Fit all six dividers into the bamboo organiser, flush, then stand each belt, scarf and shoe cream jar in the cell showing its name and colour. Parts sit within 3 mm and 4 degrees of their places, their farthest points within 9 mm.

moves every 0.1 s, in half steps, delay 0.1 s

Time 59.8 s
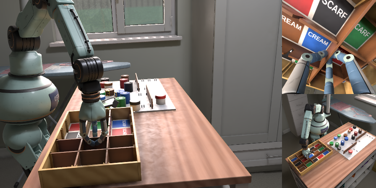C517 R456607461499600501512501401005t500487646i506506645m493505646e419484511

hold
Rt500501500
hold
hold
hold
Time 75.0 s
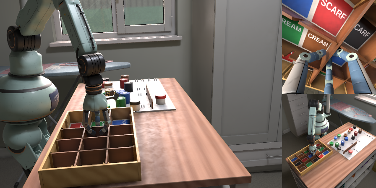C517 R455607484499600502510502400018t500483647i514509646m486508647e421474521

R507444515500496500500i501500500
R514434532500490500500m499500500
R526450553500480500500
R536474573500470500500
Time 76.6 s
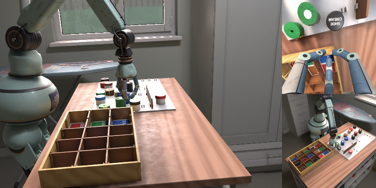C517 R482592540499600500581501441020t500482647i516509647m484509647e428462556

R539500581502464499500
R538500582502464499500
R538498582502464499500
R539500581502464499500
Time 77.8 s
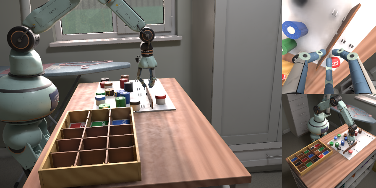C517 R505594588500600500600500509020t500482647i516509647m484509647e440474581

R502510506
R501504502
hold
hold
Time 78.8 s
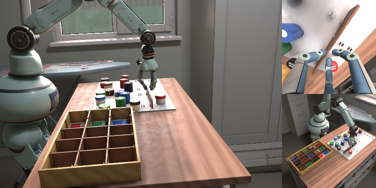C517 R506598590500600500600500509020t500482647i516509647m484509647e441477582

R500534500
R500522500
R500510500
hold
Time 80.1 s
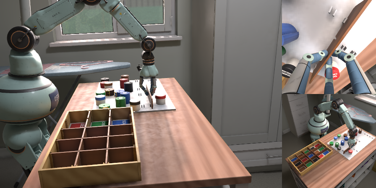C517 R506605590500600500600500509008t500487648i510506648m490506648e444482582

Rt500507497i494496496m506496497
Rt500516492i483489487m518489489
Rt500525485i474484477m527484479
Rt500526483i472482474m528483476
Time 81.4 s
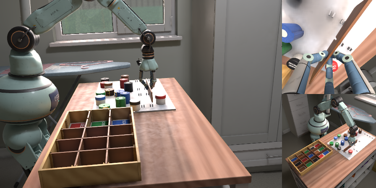C517 R506595590500600500600500509000t500490646i505505646m494505645e441477582

R471440452500524500500
R461466439501532502500i473483475
R459484433501536502500
R460494432498538501500
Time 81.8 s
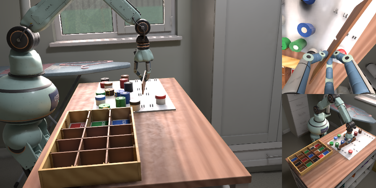C517 R499584579500600501599500490000t500490646i505505646m494505645e433466577

R460498435498538501500
R459500433498536501500
R459498433500536500500
R459498433500538500500
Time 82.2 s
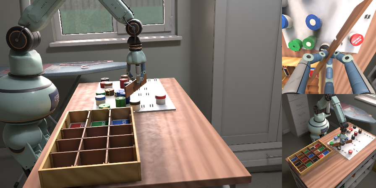C517 R490583565500600501593500462000t500490646i505505646m494505645e428460570

R459498433500538500500
R459500433498538501500
R459498433498538501500
R459498433500536500500
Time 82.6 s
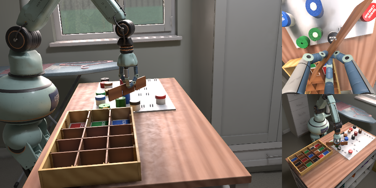C517 R481583550500600501578500437000t500490646i505505646m494505645e424457563

R459498433500536500500
R457500435498538501500
R459500433498538501500
R459498433500536500500
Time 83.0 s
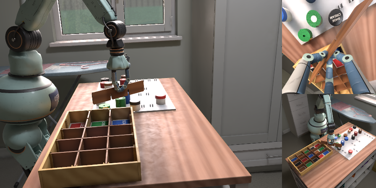C517 R471583536500600501557500418000t500490646i505505646m494505645e419454556

R459498433500536500500
R459498433498538501500
R459500433498538501500
R460502435498536501500
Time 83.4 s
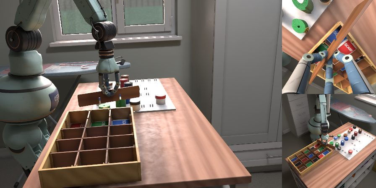C517 R462582521500600501531500405000t500490646i505505646m494505645e415453549

R462506441500532500500
R467510447500524500500
R474514457498514501500
R484516472498506501500
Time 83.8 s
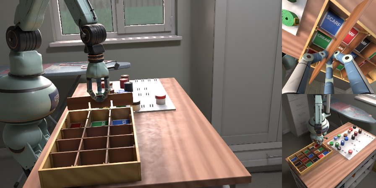C517 R454584508500600501510501401000t500490646i505505646m494505645e412453543

R492516486
R495512494
R499506498
hold
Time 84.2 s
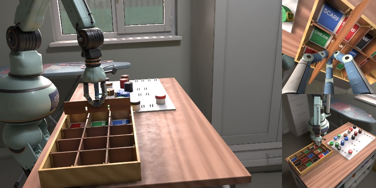C517 R453587505500600500509500400000t500490646i505505646m494505645e413455539

hold
hold
R500510500501500502500
R500522500504500502500
R502538499
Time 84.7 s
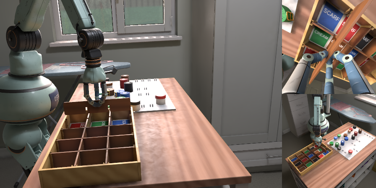C517 R453588506500600501509501400000t500490646i505505646m494505645e413456539

R502552499
R501550502
R498542501
R500534500
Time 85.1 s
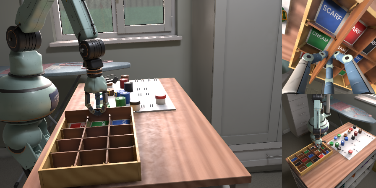C517 R453598506499600502509502400000t500490646i505505645m494505645e418461535

R503532500
R501530502
R500528500
R500526500
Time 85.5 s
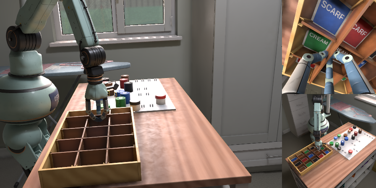C517 R453604506499600502509502400000t500490646i505505645m494505645e421466533

R500520500
R500508500
R500502500m526483477
R500500500
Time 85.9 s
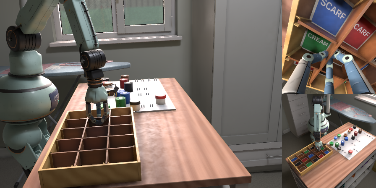C517 R453606506499600502509502400000t500490646i505505645m495505645e422467532

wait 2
Rt500513493i485490489m515491490
Rt500499500i499500500m501500500
Rt500498500i502501500m498501500
Rt500496500i503502500m497502500
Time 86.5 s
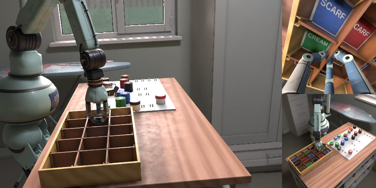C517 R453606506499600502509502400003t500488646i506506646m494506646e422467532

Rt500495500i506503500m495502500
Rt500494500i507502500m494502501
Rt500497500m494501501
hold
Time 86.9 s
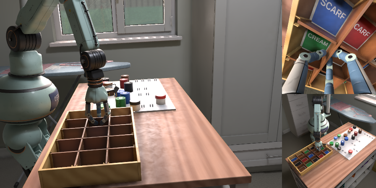C517 R453607506499600502509502400015t500483646i512508646m489508646e422467532

Rt500501500
hold
hold
R500484500i501500500
R500468500
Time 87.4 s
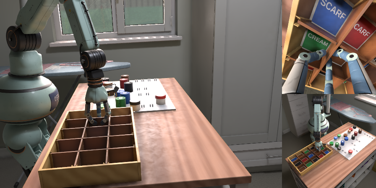C517 R453606506499600502509502400017t500483646i514509646m486508646e422467532

R500462500
R500466500
R500480500
hold
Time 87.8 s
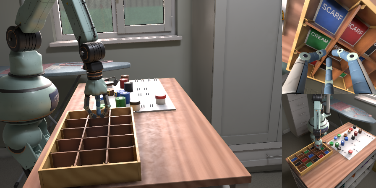C517 R453599506499600502509502400018t500483646i515509646m486508646e419462535

hold
hold
R500500500t500517494i508504500m493504499
Rt500523486
Rt500525483i509505500m492505500
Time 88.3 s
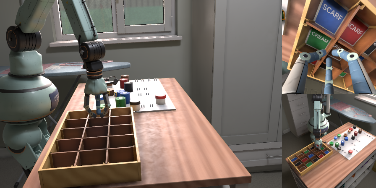C517 R453598506499600502509502400017t500486646i516509646m485509646e418462535

Rt500522480i510506501m490506501
Rt500518481i511506501m489506501
Rt500515483i511506501m489506501
Rt500511481i508505500m490505500
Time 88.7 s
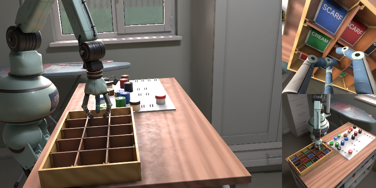C517 R453598506499600502509502400037t500517623i527516647m474515646e418462535

Rt500506490
Rt500502494
Rt500500496
Ri501500500
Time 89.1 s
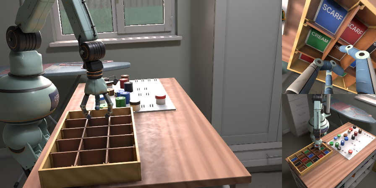C517 R453598506499600502509502400057t500528607i535521647m465520646e418462535

Rt500500496
R501498502t500500496
R503488510498498501500t500500496
R506480524497496500500
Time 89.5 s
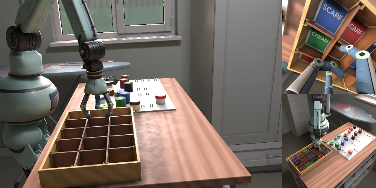C517 R453598506499600502509502400057t500527602i536520647m464520646e418462535

R513478553494492499500
R519482581489486499500
R523488598488482497500t500500501
R523494606488480497500
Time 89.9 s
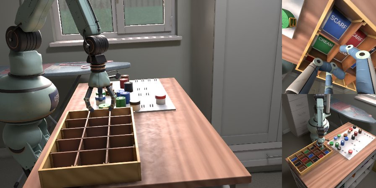C517 R455594516500600497516497401057t500527599i536520647m464520646e418457544

R523498606488480497500t500501502
R525498604486480495500t500501502
R525498607488480494500t500501502
R523498606489482496500
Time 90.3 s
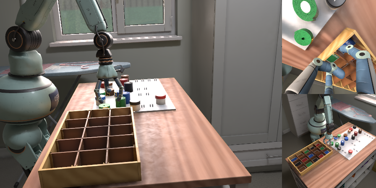C517 R461593539503599486530486406058t500528601i536520647m464520646e420454560

R521502600489482496500
R520508591491484495500
R517514571494488495500
R512516549498494497500
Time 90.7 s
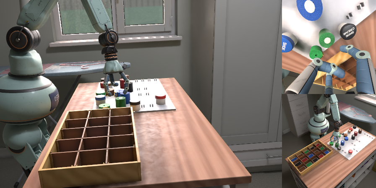C517 R466593561509597479542477412058t500529602i536520647m464520646e422454574

R506516528499498498500
R503516513
R501510504
R500506500
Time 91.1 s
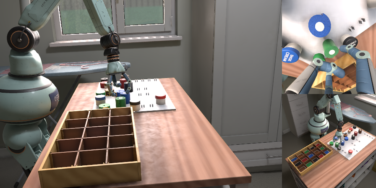C517 R468597568511597477545475414058t500529602i536520647m464520646e425457578

hold
hold
hold
R500506500
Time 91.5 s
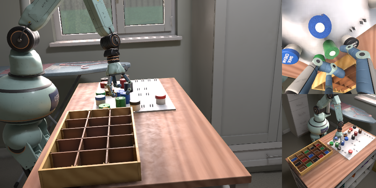C517 R468598568511597477545475414058t500529602i536520647m464520646e425457578

R500514500
R500524500t500500499
R502530499502500499500
R500528500t500499500
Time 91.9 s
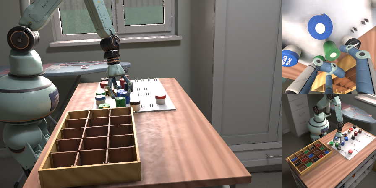C517 R468600568511597477544475414058t500529602i536520647m464520646e427459579

R500520500t500500501
Rt500500501
hold
hold
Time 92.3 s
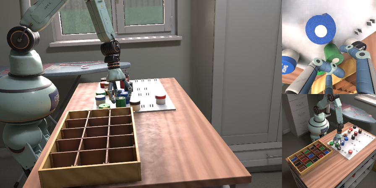C517 R468605568511597478544475414058t500528603i536520647m464520646e430463579

Rt500500499
Ri496498500m504498500
Rt500499500m504498501
Rt500500501
Ri496498500m504498500
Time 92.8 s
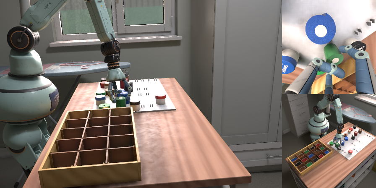C517 R468605568511597478544475414054t500528602i533519647m467519647e430462579

Ri496498500m505498500
Rt500500499i496498500m505498500
Ri496498500m504498500
Ri496498500m505497500
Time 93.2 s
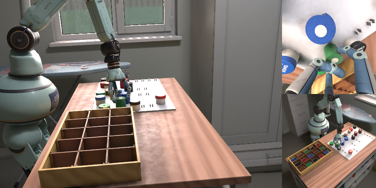C517 R468605568511597478544475414048t500529602i529517647m471517647e430462579

Rt500500501i496497500
Rt500500501
hold
hold
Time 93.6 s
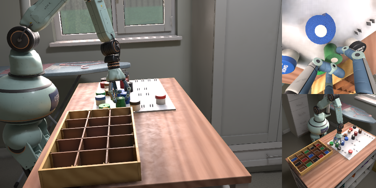C517 R468605568511597478544475414044t500528603i527515647m474515647e430462579

Rt500500499
R500498500
R500484500
R500462500
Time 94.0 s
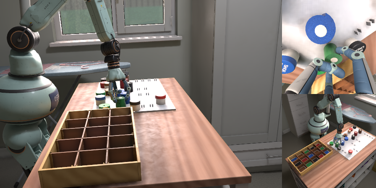C517 R468604568511597478544475414043t500528602i526514647m474515647e430462579

R500432500
R502414493500498500500t500500501
R513428457500496500500
R525454420500492503500t500499500
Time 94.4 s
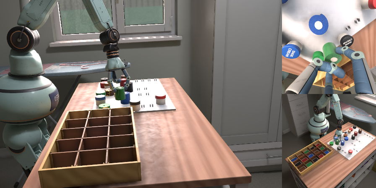C517 R468589567512597478545475414042t500528602i526514647m474514647e420453577

R533478399500490503500t500500499
R532494394500488500500
R529498394499488498500t500500501
R527498394497488500500t500500501
